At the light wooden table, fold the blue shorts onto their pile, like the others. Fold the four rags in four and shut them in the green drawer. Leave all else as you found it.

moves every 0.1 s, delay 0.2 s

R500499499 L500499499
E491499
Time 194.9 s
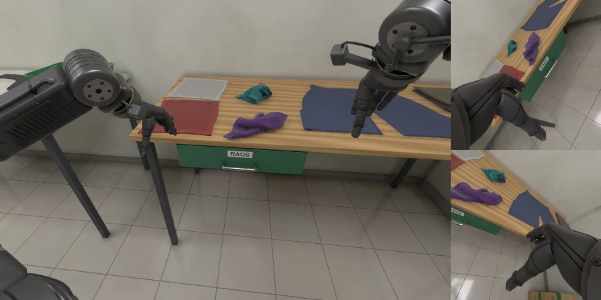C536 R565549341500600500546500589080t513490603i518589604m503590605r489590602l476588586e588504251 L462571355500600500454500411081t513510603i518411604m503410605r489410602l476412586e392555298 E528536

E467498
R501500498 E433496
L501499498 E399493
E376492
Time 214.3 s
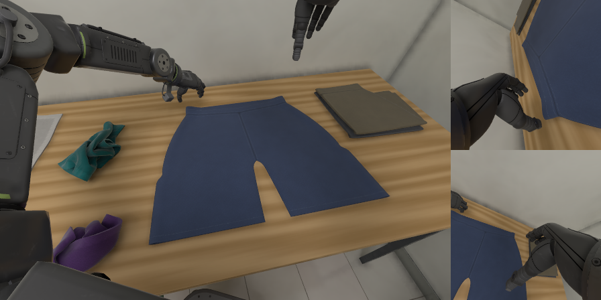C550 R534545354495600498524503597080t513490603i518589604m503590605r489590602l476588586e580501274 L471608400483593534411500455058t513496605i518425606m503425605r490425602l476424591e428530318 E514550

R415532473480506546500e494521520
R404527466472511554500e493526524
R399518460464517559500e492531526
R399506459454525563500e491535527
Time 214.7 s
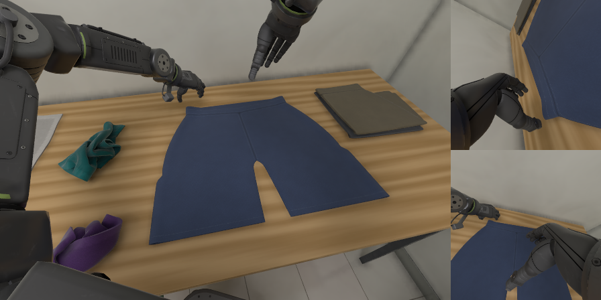C550 R508556347453586482521530593080t513490603i518589604m503590605r489590602l476588586e577506280 L471608400483593534411500455058t513496605i518425606m503425605r490425602l476424591e428530318 E514550

R406495463443532563500e490540528
R418489472432538562500e489543527
R434491484422543557500e488548526
R451501496414547550500e487551524
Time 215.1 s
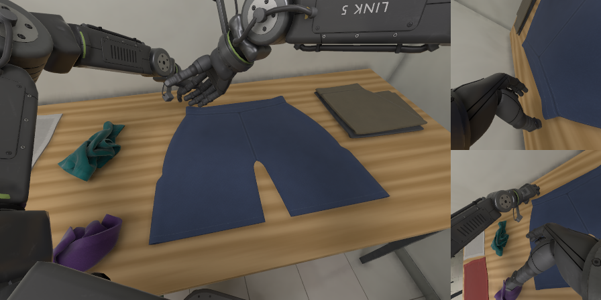C550 R471556334404516476500584555080t513490603i518589604m503590605r489590602l476588586e573518289 L471608400483593534411500455058t513496605i518425606m503425605r490425602l476424591e428530318 E514550

R467516504408548543500e487553521
R482534506405549535500e489549516
R494551501404548526500e489546512
R501566488405545517500e489544509
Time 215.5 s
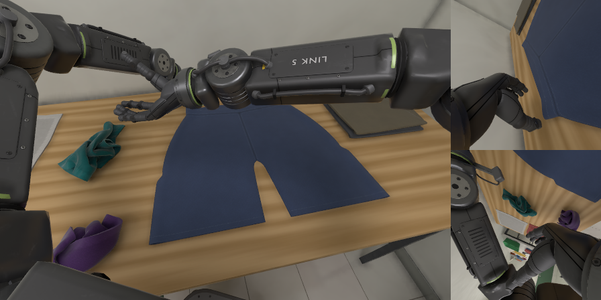C550 R455555336418468547452583472080t513490603i518589604m503590605r489590602l476588586e569534296 L471608400483593534411500455058t513496605i518425606m503425605r490425602l476424591e428530318 E514550

R505573470409542509500e488540506
R507573451414537502500e488538505
R509565438422532496500e490534502
R510552430430526492500e490529501
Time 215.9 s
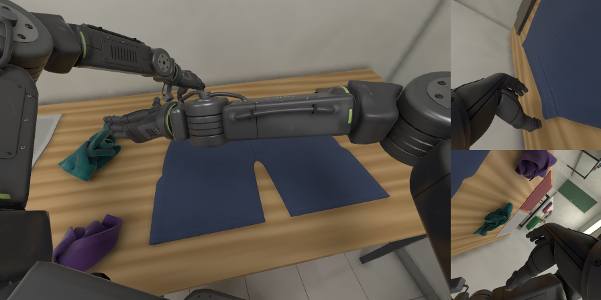C550 R456579332460538583414516451080t513490603i518589604m503590605r489590602l476588586e565549298 L471607400483593534411500455058t513496605i518425606m503425605r490425602l476424591e428530318 E514550

R511540428440521488500e490525500
R512528433450516487500e491523499
R511516443460511488500
R509509456470507490500
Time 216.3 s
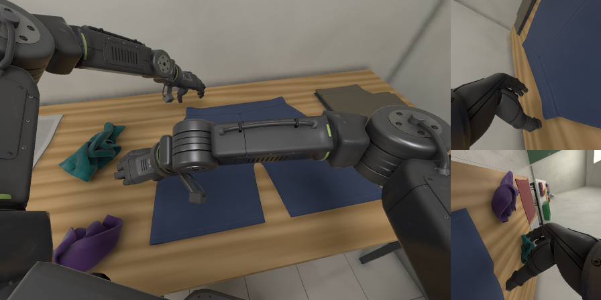C550 R460601307487593534403494478080t513490603i518589604m503590605r489590602l476588586e562559299 L471608400483593534411500455058t513496605i518425606m503425605r490425602l476424591e428530318 E514550

R507504471481504493500
hold
hold
hold
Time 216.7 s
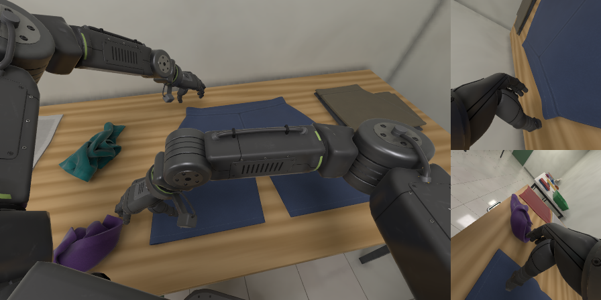C550 R463605292499600501401499488080t513490603i518589604m503590605r489590602l476588586e560563298 L471608400483593534411500455058t513496605i518425606m503425605r490425602l476424591e429530318 E514550

R501499499500500500500
hold
L500498498
L497495493500499500500
L492491487499497499500e488492492
L486485480498495498500e482485487
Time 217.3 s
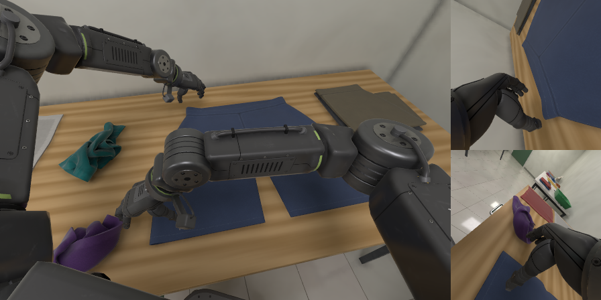C550 R464605291500600500401500489080t513490603i518589604m503590605r489590602l476588586e560563298 L471608400483593534411500455058t513496605i518425606m503425605r490425602l476424591e428530318 E514550

L482481475497494498500e478482483
L479477471497493498500e477476479
L477476468497493498500
L475474466496492498500
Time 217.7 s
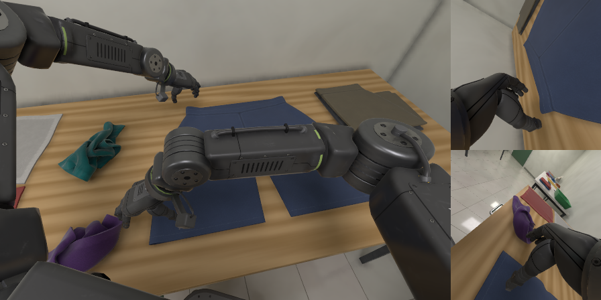C550 R464604291500600500401500489080t513490603i518589604m503590605r489590602l476588586e561562298 L466603393483594531413501450058t513496605i518425606m503425605r490425602l476424591e421522312 E514550

L474473464496491498500e477472469
L473471462496491497500e477473466
L472471461496491497500
L472471461495491497500
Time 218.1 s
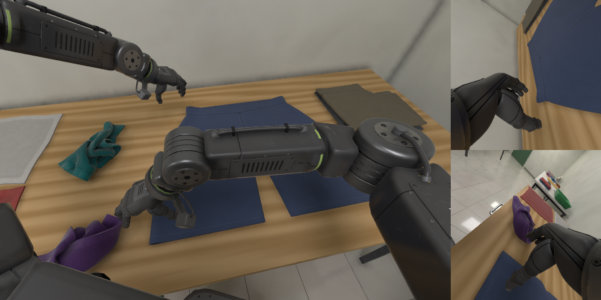C550 R464604291500600500401500489080t513490603i518589604m503590605r489590602l476588586e561562298 L457594382483595526419501442058t513496605i518425606m503425605r490425602l476424591e413511301 E514550

L472472462495491498500
L473472463495491498500
L474473464496491498500
L476475467496492498500
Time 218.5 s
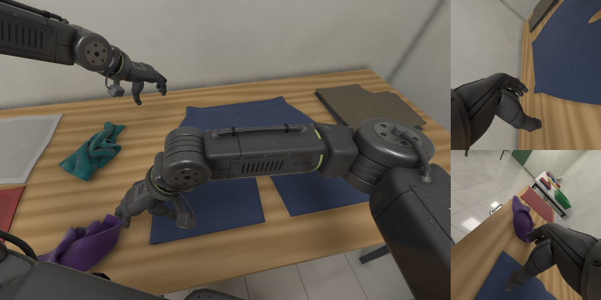C550 R464604292500600500401500489080t513490603i518589604m503590605r489590602l476588586e561563299 L447585368485597519425502433058t513496605i518425606m503425605r490425602l476424591e405504287 E514550

L478477470496493498500e486492463
L480480474497494498500e489494468
L484483477497494499500e492495472
L489488484e494498482
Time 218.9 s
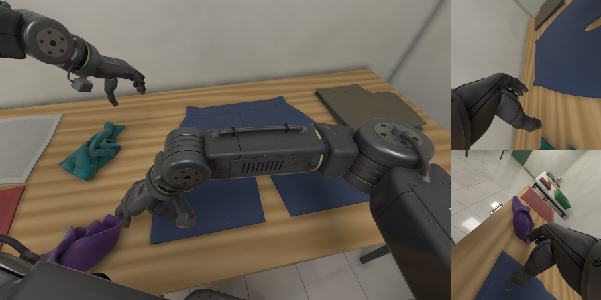C550 R464604292500600500401500489080t513490603i518589604m503590605r489590602l476588586e561563299 L439576357487598514432501427058t513496605i518425606m503425605r490425602l476424591e400501273 E514550

hold
hold
R500500499
hold
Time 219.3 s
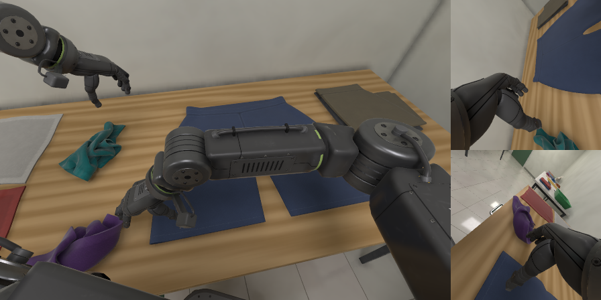C550 R464604292500600500401500489080t513490603i518589604m503590605r489590602l476588586e561563299 L435573353487598512435500424058t513496605i518425606m503425605r490425602l476424591e398500268 E514550

hold
L498498499
L491498501501498499500
L480497504503496497500
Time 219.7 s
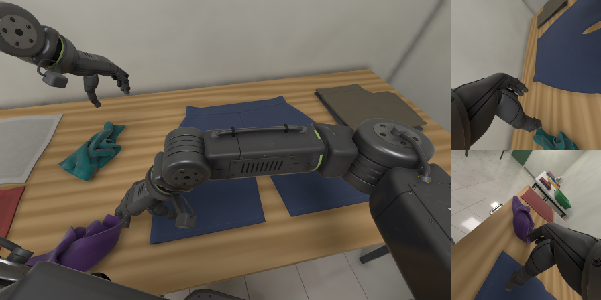C550 R464604292500600500401500489080t513490603i518589604m503590605r489590602l476588586e561563299 L435573353487598511435500424058t513496605i518425606m503425605r490425602l476424591e398500268 E514550

L468498507505494495500e474527488
L457502509506493494500e466541486
L452511511506493492500e462555488
L454523513505494492500e464565493
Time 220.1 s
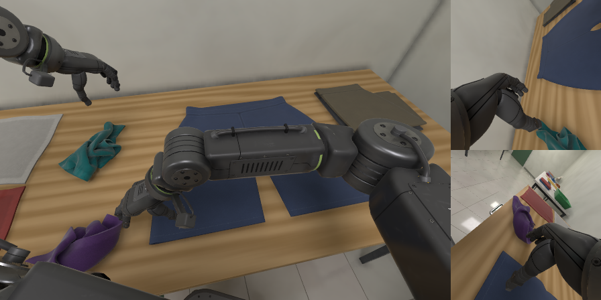C550 R463604292500600500401500489080t513490603i518589604m503590605r489590602l476588586e560563299 L425572355491598515440507420058t513496605i518425606m503425605r490425602l476424591e390508264 E514550

L464536517504495491500e468576502
L481548523502498492500e477583515
L503556530500503493500e489584532
L528558537499508497500e503583546
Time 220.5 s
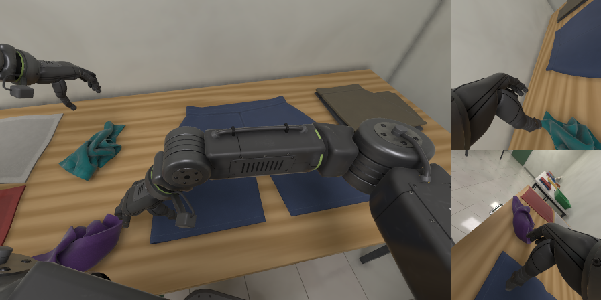C550 R464604292500600500401500489080t513490603i518589604m503590605r489590602l476588586e561562299 L412583362501598520446518418058t513496605i518425606m503425605r490425602l476424591e379533264 E514550

L553553542499513500500e518573559
L573542545501517505500e532559567
L587525546503520509500e543539571
L592510542505521514500e550521570
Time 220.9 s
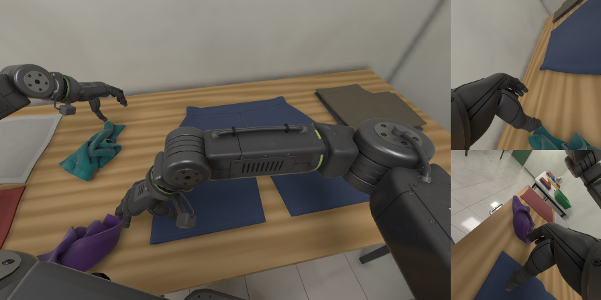C550 R464604292500600500401500489080t513490603i518589604m503590605r489590602l476588586e561563299 L426603375506598518436518425058t513496605i518425606m503425605r490425602l476424591e383559281 E514550

L588497537507520516500e553506564
L579487531508518517500e552494555
L566481525509516516500e547488544
L552480518508512514500e539486533
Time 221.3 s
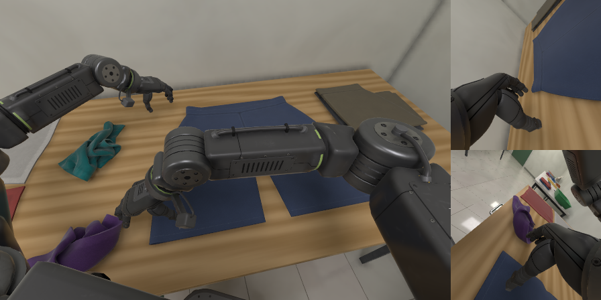C550 R464604291500600500401500489080t513490603i518589604m503590605r489590602l476588586e561562298 L456604389494597523418509444058t513496605i518425606m503425605r490425602l476424591e400564304 E514550

L536483512507508511500e528489521
L521488506505505507500e517493512
Le508495506
L503498499
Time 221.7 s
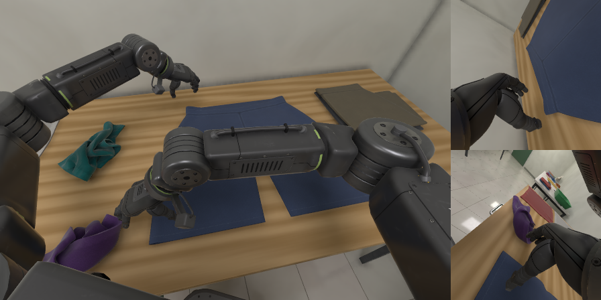C550 R463604291500600500401500489080t513490603i518589604m503590605r489590602l476588586e560562298 L470598395484593533411500455058t513496605i518425606m503425605r490425602l476424591e411560313 E514550

hold
hold
R502502499t500501501i500499501m500498500r500498500l500499501 L502502500
R503505499t500507501i500493501m500493500r500493500l500495503 L503506502
R504508499t500511501i500488501m500488500r500488500l500491504 L503510503
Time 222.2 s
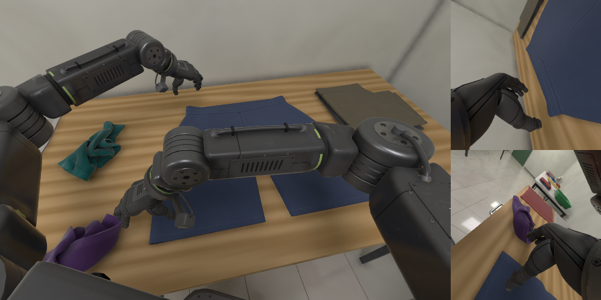C550 R463604291500600500401500489080t513490603i518589604m503590605r489590602l476588586e561562298 L471597396483593534410500455058t513496605i518425606m503425605r490425602l476424591e412558313 E514550

R505509499t500508501i500490500m500488500r500488500l501491504 L504512504
R505511498t500506500m500495500r500495500l501493503 L503514505
R505512498t500505500i500500499m500496500r500496500 L504515505
R504513498i500500499m500498500r500498500 L504517505
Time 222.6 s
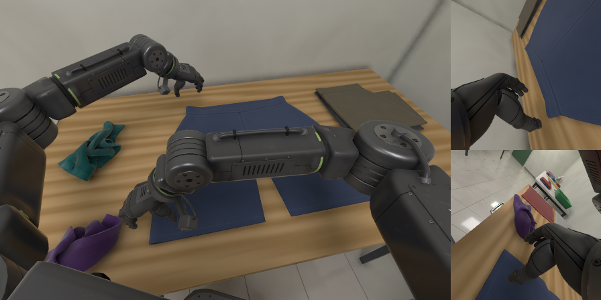C550 R465607291500600500401500489064t513499605i518576606m503577605r490577602l477579590e562564298 L472601397483593533410500455058t513496605i518425606m503425605r490425602l476424591e414560314 E514550

R504514499t500517500i500492500m500494500 L504518505
R504515499t500505500i500497500m500499500 L503519505
R504515499t500498500i500501500 L504520504
R503515499 L503519503
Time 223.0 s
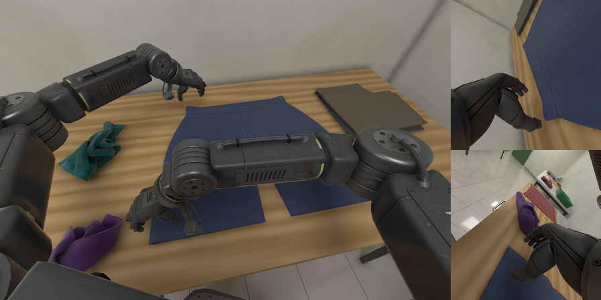C550 R466612291500600500401500489050t513510605i518572605m503573605r490575602l477576591e563567297 L473608400483593533410500455058t513496605i518425606m503425605r490425602l476424591e416563316 E514550

R503514499i500502500 L503519502500499500500
R502514499 L502519502
R502514499 L502518502
R502513499 L502517501
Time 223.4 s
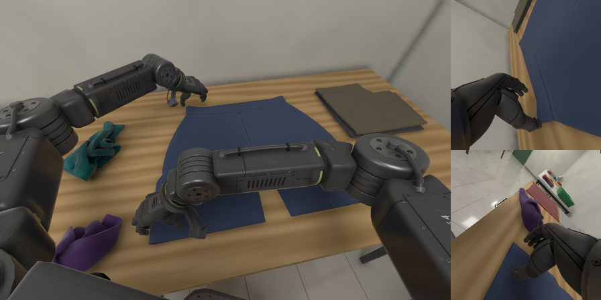C550 R467617291500600500401500489057t513505605i518575605m503574605r490575602l477576591e564570297 L474615401483593533411500455058t513496605i518425606m503425605r490425602l476424591e419567316 E514550

R501511499 L502515500
R501509499 L501512499
R501508499 L500510499
R501505499 L500506499
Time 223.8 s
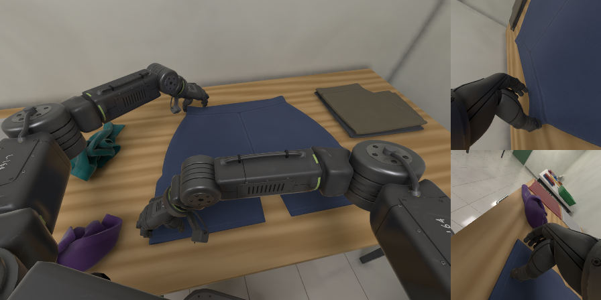C550 R467622291500600500401500489057t513504605i518575605m503574605r490575602l477576591e564573296 L474621402483593533411500455058t513496605i518425606m503425605r490425602l476424591e421569316 E514550

hold
hold
hold
hold
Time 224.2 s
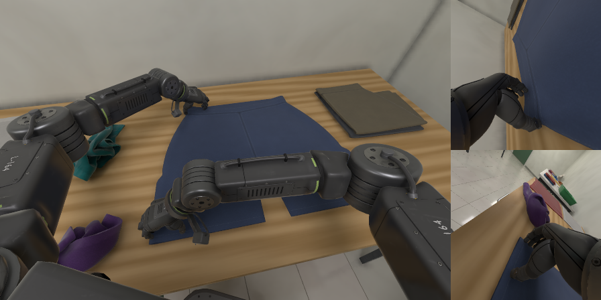C550 R467623291500600500401500489057t513504605i518575605m503574605r490575602l477576591e564573296 L474623402483593533411500455058t513496605i518425606m503425605r490425602l476424591e421570316 E514550

hold
R501499498 L501499499
hold
R501499498
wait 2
R501500499 L501500498
R501501499 L501501498
hold
R500501499
hold
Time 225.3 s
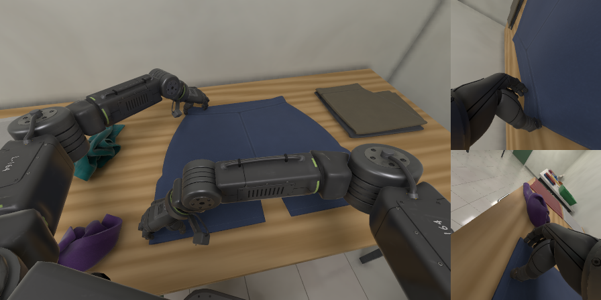C550 R467624291500600500401500489057t513504605i518575605m503574605r490575602l477576591e564574296 L474624402483593533411500455058t513496605i518425606m503425605r490425602l476424591e421570316 E514550

hold
hold
R501500498 L500500499
R501501498 L500501499
hold
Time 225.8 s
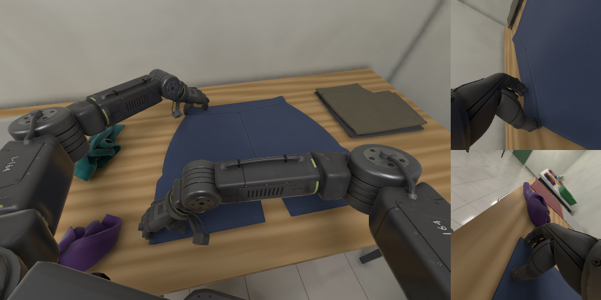C550 R467624291500600500401500489057t513504605i518575605m503574605r490575602l477576591e564574296 L474624402483593533411500455058t513496605i518425606m503425605r490425602l476424591e421571316 E514550

R501501499
hold
hold
hold
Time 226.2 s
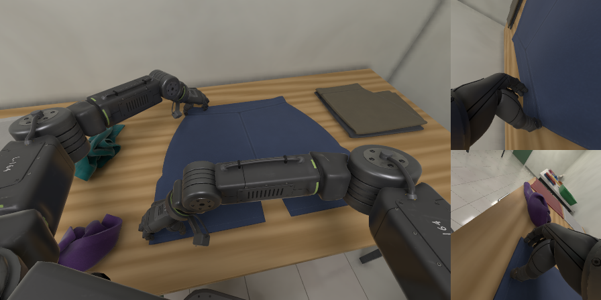C550 R467624291500600500401500489057t513504605i518575605m503574605r490575602l477576591e564574295 L474625402483593533411500455058t513496605i518425606m503425605r490425602l476424591e422571316 E514550

R500501499 L501501499
hold
R500501499 L501501498
hold
R501500499
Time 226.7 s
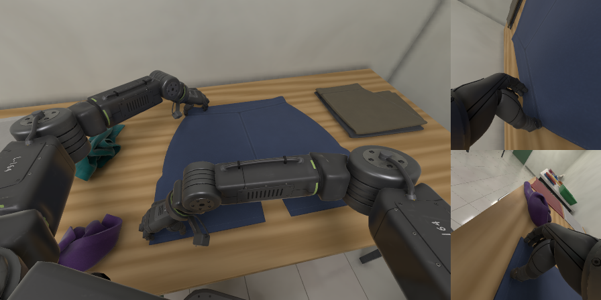C550 R467625291500600500401500489057t513504605i518575605m503574605r490575602l477576591e564574295 L474625402483593533411500455058t513496605i517425606m503425605r490425602l476424591e422571316 E514550

Li500501500
hold
L501500499
R500501499 L501501499
R500502499 L500502499
L500502499i501500500
hold
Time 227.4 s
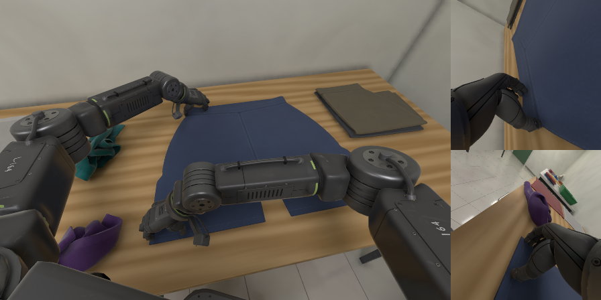C550 R467625291500600500401500489057t513504605i518575605m503574605r490575602l477576591e564575295 L474625402483593533411500455058t513496605i517426605m503425605r490425602l476424591e422571316 E514550

R501500499
hold
hold
R501501499 Li502501500
R501502499
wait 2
Rt500504500i500495500m500495500r500495500l500495500 Lt500496500i500506500m500505500r500505500l501507501
